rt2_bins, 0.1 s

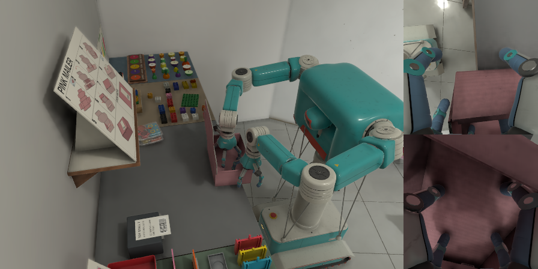R 501 -48 794, 0 1 -100, -90 43 0, 93, tips 0 -53 123, 57 0 122, 0 54 123, -57 0 123. L 457 108 813, 12 5 -99, 75 64 13, 100, tips 0 57 123, 57 0 123, 0 -57 123, -61 0 122. Base. Camera 809 864 1721, -16 -75 -64, -98 21 0

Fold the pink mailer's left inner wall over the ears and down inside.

0 128 128 128 128 128 128 58 128 128 128 128 128 128 128 128 128 128 128 128 127 130 126 134 126 136 53 128 128 128 128 128 128 128 128 128 129 128 128 128 128 128
